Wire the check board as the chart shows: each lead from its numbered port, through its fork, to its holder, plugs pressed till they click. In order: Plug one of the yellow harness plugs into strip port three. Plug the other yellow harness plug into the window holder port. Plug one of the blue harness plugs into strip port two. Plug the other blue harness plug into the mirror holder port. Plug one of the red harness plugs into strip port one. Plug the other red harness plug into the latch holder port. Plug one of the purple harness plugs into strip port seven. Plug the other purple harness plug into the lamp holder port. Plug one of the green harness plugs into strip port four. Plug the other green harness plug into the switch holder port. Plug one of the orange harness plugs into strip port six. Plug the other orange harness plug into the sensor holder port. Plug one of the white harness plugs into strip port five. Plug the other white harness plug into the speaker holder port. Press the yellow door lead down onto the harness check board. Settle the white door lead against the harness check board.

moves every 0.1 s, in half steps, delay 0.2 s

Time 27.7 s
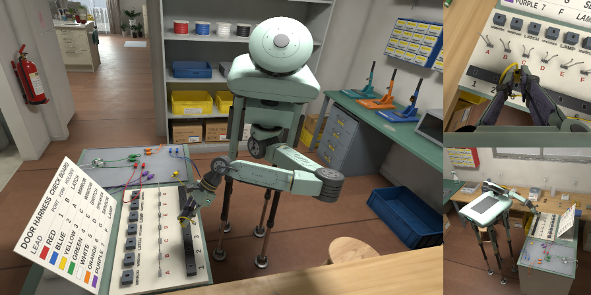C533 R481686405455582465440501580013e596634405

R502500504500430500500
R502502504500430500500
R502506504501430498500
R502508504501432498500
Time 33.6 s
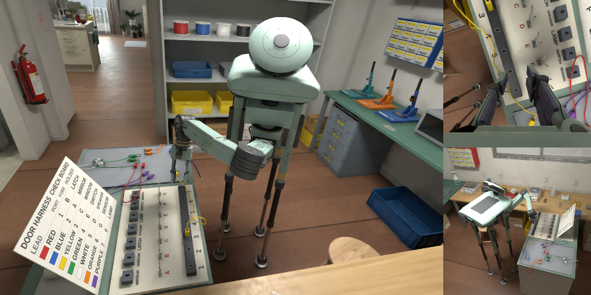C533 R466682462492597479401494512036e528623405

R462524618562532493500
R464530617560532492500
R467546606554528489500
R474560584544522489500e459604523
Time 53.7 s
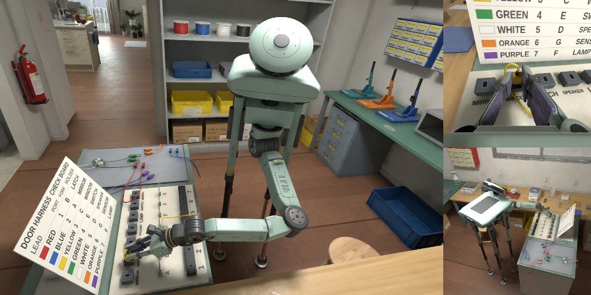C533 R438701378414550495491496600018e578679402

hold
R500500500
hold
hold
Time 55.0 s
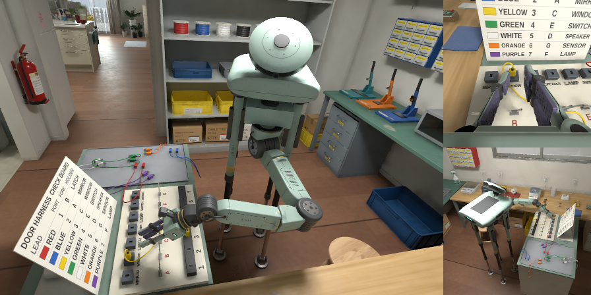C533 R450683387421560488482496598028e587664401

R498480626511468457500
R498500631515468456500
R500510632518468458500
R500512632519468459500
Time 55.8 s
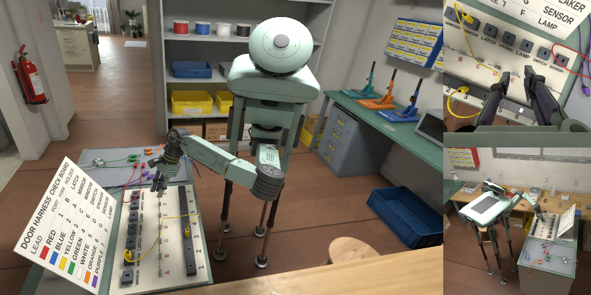C533 R450680440475595482438498579028e540629400

R498510634527466473500
R498510634527468476500
R498510634526468480500
R500510632526466483500
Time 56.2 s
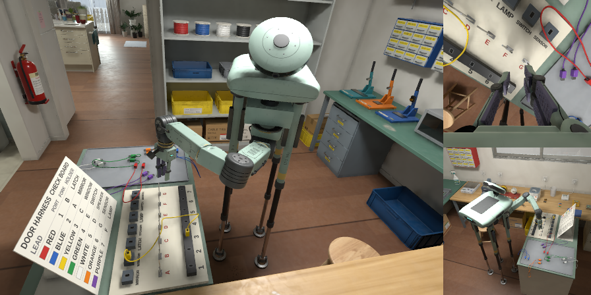C533 R450682469498600497421500561028e517627409

R499510637527466485500e431526539
R496510634526466487500
R496510634525466491500
R496510634525466494500
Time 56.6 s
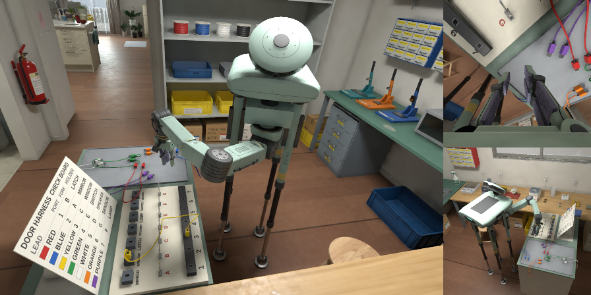C533 R450684497507598516408501540028e502631417

R497510633524466496500e453522540
R496510634525464497500e455526541
R496516634525466497500
R496524627526468500500
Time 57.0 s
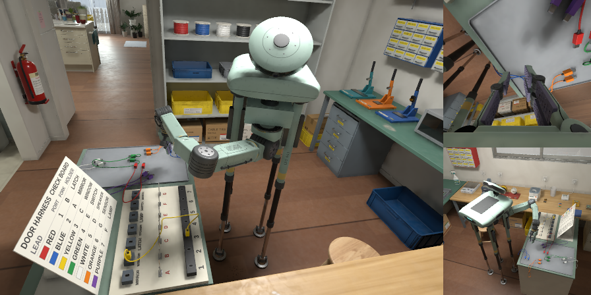C533 R450686525505594533401500515028e492635427

R495538613524470501500
R497548594522474502500
R498546567519482502500
R498536542513488503500
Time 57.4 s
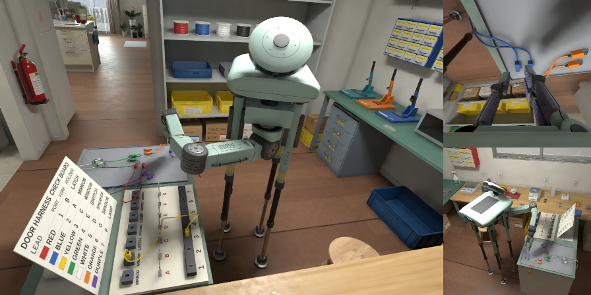C533 R449693549498588548400501494028e484639436

R498520519
hold
hold
hold
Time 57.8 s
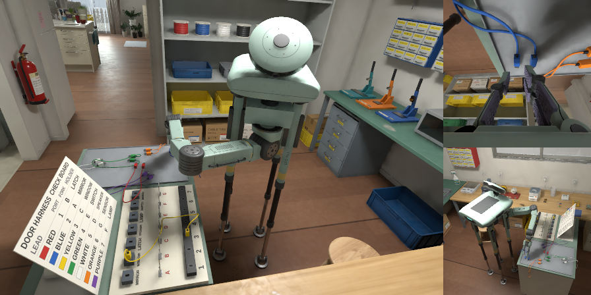C533 R449698555494585553401500489028e482642438

hold
R500514500502500501500
R500530500
R500538500502500501500
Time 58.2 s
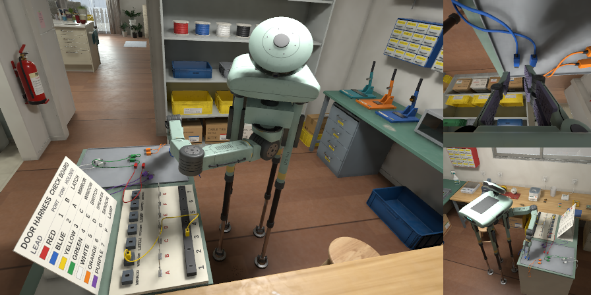C533 R449699555494585553401500489028e483643438

R500540500502500501500
R501536498e502528494
R501530498
R500516500
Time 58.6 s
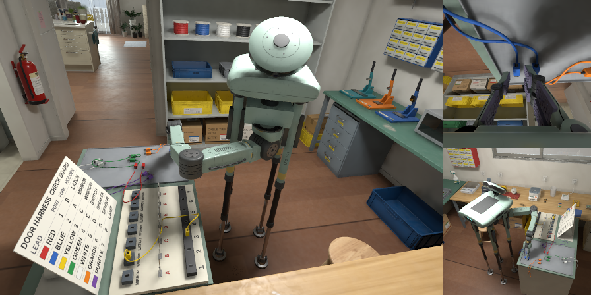C533 R449707555494584554401499489028e483648437

hold
hold
R500500500500500500473
hold
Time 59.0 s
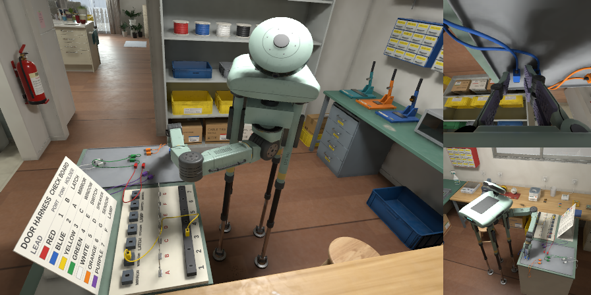C533 R449709555493584554401499489027e483649437

hold
hold
hold
hold
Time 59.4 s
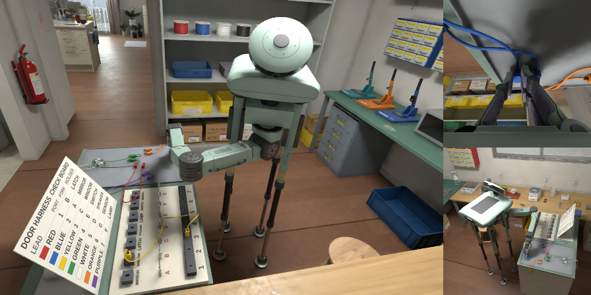C533 R449709555493584554401499489014e483649437

hold
hold
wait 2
R500484500
R500464500500504500500
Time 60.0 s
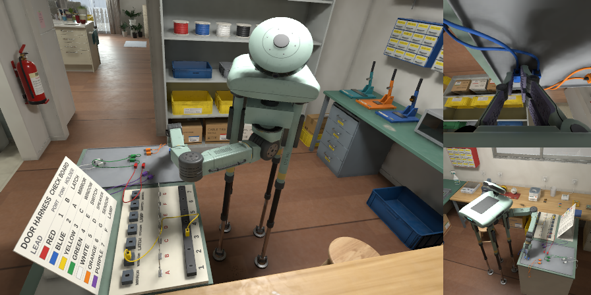C533 R449709555493584554401499489013e483649437

R498444499492520504500
R498434496485538506500
R500432497480552509500
R500436497477560513500
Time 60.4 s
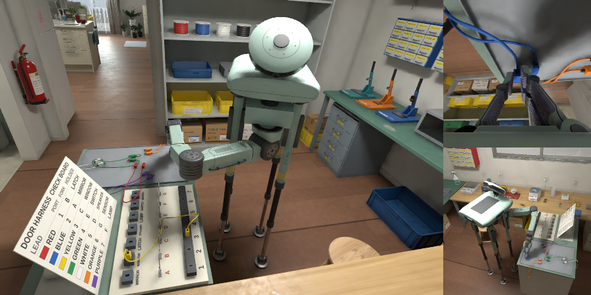C533 R449701555497586551400497498013e481644439

R498440499478562518500
R497440498479562519500
R497438498483560522500
R497438498484560523500
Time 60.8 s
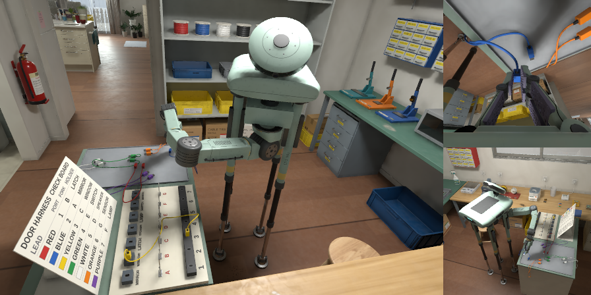C533 R449688554506593537409490540013e478634449

R495438496483560525500
R495438496484558523500
R495434496484560523500e499464530
R498432496481560524500e501462531
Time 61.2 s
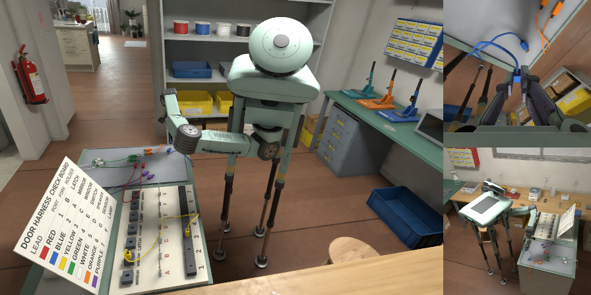C533 R448674553503597523438484576013e477625456

R497432495480556525500
R498430496479558527500
R497432495475556529500
R497430498474554530500
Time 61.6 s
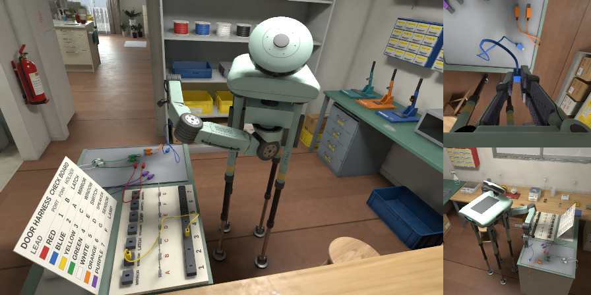C533 R447660552493599511478488597013e478616462

R497434498475550531500
R498436496474550533500e512472514
R498436496474550536500e507486508
R497438498476550537500e511482499
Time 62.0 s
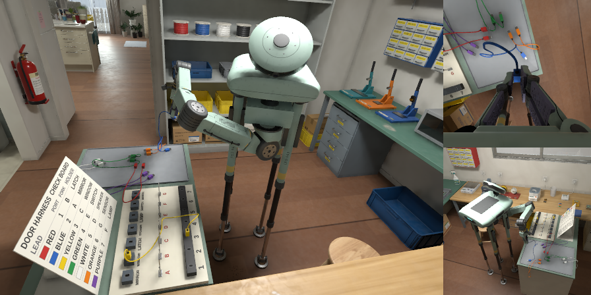C533 R447645552472596500518506598013e482607466

R497438498479548537500e517476485
R498440496480548538500e506498479
R498438496483550538500e505508471
R497436498484552536500e512504459
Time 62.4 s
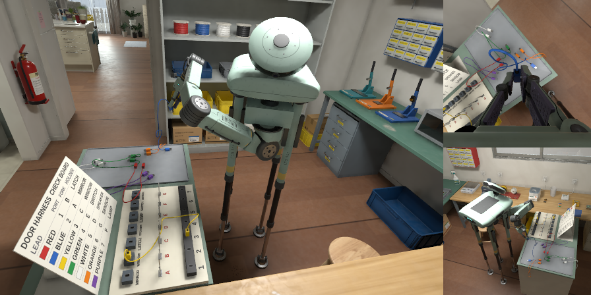C533 R446632551447585499547531583013e484604464

R500432497484556533500
R501430496482556529500e505520455
R501424493482558526500e495536465
R500420490479556524500e499526469
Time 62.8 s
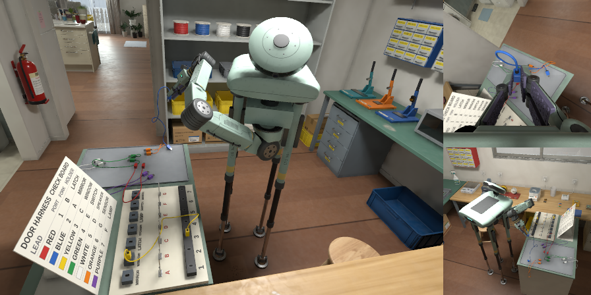C533 R446618550429569515564554555013e486606455

R502412488474554523500e510504475
R504404485469552524500e515486484
R503392480460548525500e521466496
R504386475456542526500e528452507
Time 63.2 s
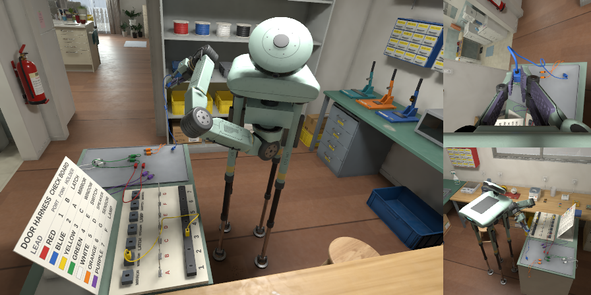C533 R447600548428561533568571517013e487608450

R506388477461534530500e529452508
R506396477468528534500e525462504
R504424482478520528500e507486508
R502448488487512520500e491504511
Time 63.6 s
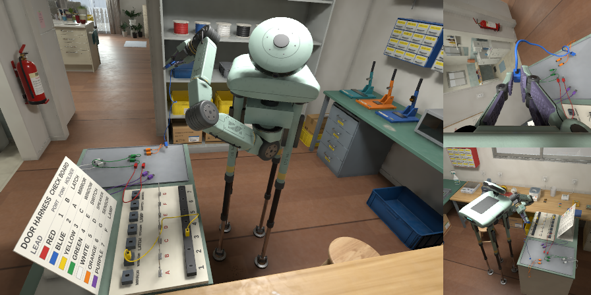C533 R448577543426557537552582477013e492599451

R498476496497506510500e490508510
R498490499499502504500e495504503
R500500500
hold
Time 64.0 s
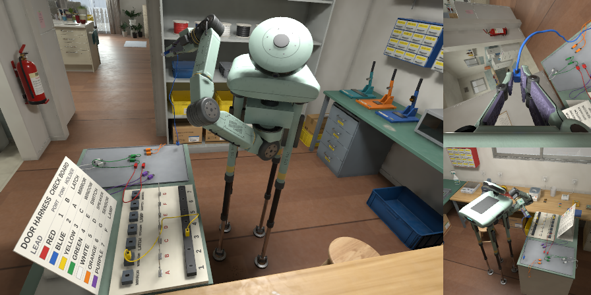C533 R448567541423551539539586466013e491599453

hold
hold
hold
hold
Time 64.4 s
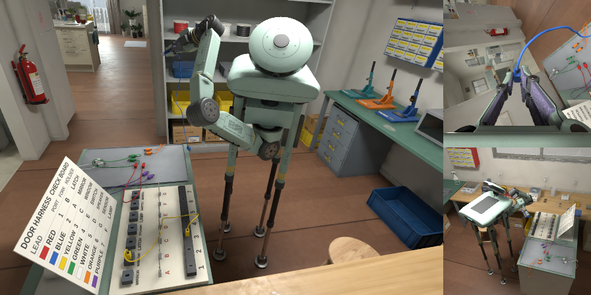C533 R448567541423550539539586466013e491599453

hold
hold
hold
hold
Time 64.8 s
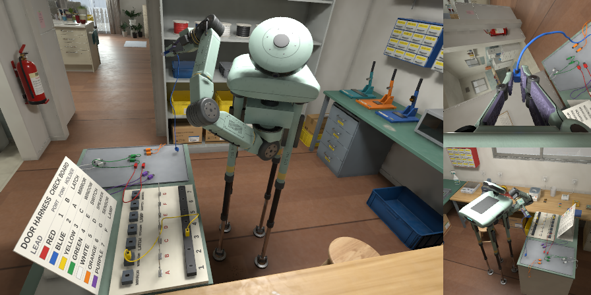C533 R448567541423550539539586466013e491599453

hold
hold
hold
hold
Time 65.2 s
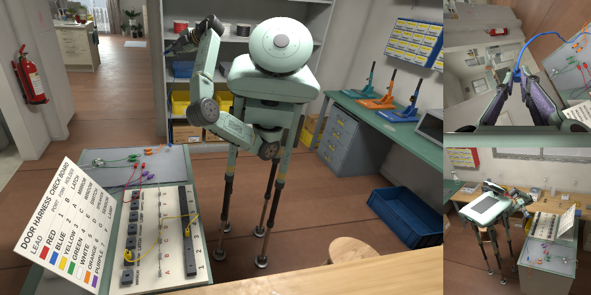C533 R448567541423550539539586466013e491599453

hold
hold
hold
hold
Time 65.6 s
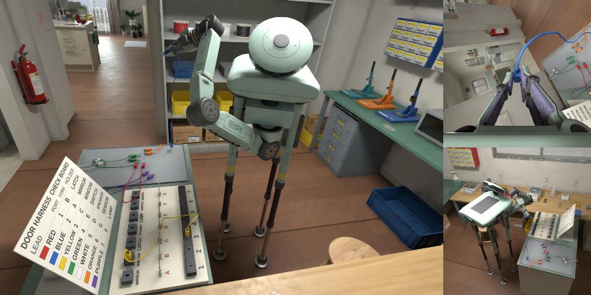C533 R448567541423550539539586466013e491599453

hold
hold
hold
hold
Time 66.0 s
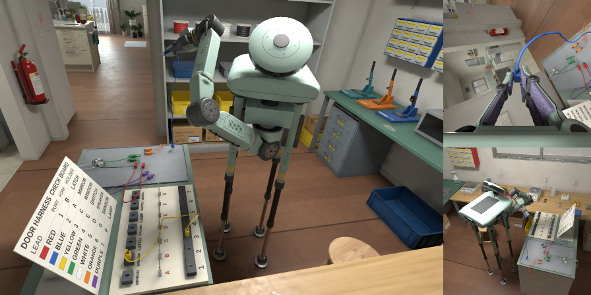C533 R448567541423550539539586466013e491599453

hold
hold
hold
hold
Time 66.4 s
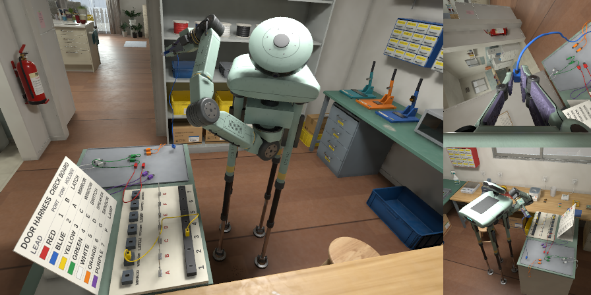C533 R448567541423550539539586466013e491599453

hold
hold
hold
hold
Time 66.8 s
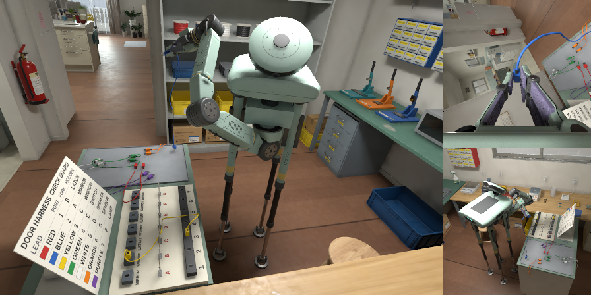C533 R448567541423550539539586466013e491599453

hold
hold
hold
hold
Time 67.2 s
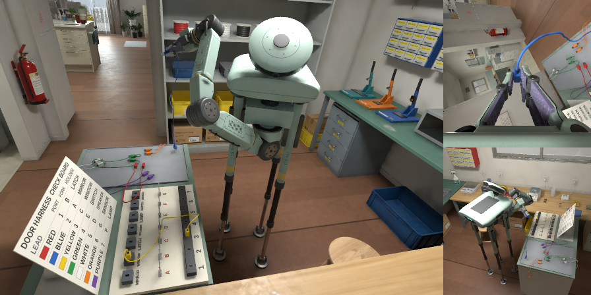C533 R448567541423550539539586466013e491599453

hold
hold
hold
hold
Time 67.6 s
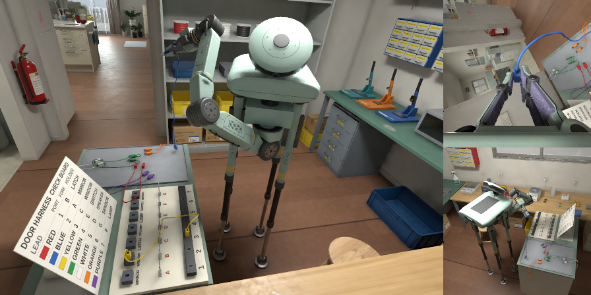C533 R448567541423550539539586466013e491599453

hold
hold
hold
hold
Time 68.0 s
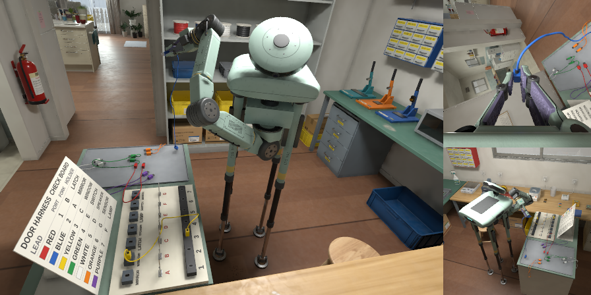C533 R448567541423550539539586466013e491599453

hold
hold
hold
hold
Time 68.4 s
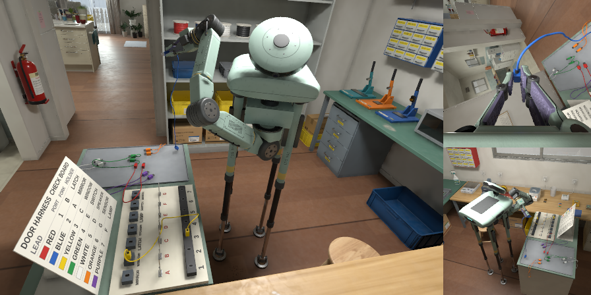C533 R448567541423550539539586466013e491599453

hold
hold
hold
hold
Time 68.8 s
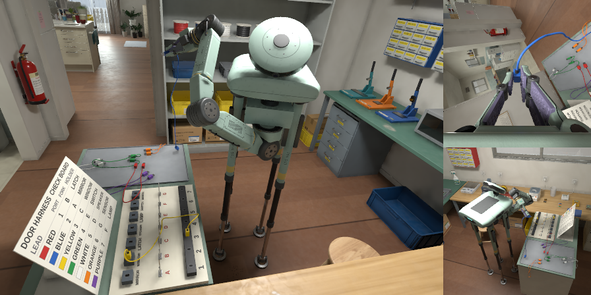C533 R448567541423550539539586466013e491599453

hold
hold
hold
hold
hold
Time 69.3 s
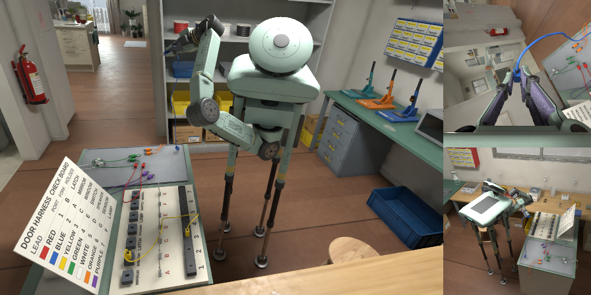C533 R448567541423550539539586466013e491599453

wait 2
R486502489503498500500
R470506476504498498500
R459514462505498497500
R457520451505496497500
